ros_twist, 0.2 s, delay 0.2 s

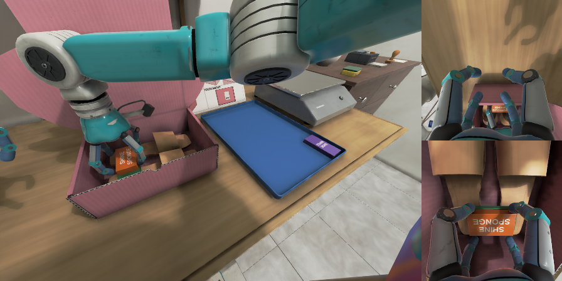R 462 35 59, -1 0 -100, -69 72 0, 79, tips 0 -46 123, 46 0 123, 0 46 123, -46 0 123. L 435 213 146, -1 0 -100, 73 68 -1, 52, tips 0 33 123, 33 0 123, 0 -33 123, -33 0 123. Base. Head -29 41. Camera 150 -40 321, 66 -36 -66, -48 -88 0

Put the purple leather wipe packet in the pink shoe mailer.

right_twist: {linear: {x: -0.017, y: -0.050, z: 0.169}, angular: {x: 0.00, y: 0.01, z: -0.13}}
right_gripper: {position: 0.079}
right_thumb: {thumb_x: 0.000, thumb_y: 0.000, thumb_z: 0.000}
right_index: {index_x: 0.000, index_y: 0.000, index_z: 0.000}
right_middle: {middle_x: 0.000, middle_y: 0.000, middle_z: 0.000}
right_ring: {ring_x: 0.000, ring_y: 0.000, ring_z: 0.000}
left_twist: {linear: {x: 0.000, y: 0.000, z: 0.000}, angular: {x: 0.00, y: 0.00, z: 0.00}}
left_gripper: {position: 0.052}
left_thumb: {thumb_x: 0.000, thumb_y: 0.000, thumb_z: 0.000}
left_index: {index_x: 0.000, index_y: 0.000, index_z: 0.000}
left_middle: {middle_x: 0.000, middle_y: 0.000, middle_z: 0.000}
left_ring: {ring_x: 0.000, ring_y: 0.000, ring_z: 0.000}
cmd_vel: {linear: {x: 0.000, y: 0.000}, angular: {z: 0.00}}
head: {pan: 0.00, tilt: 0.00}
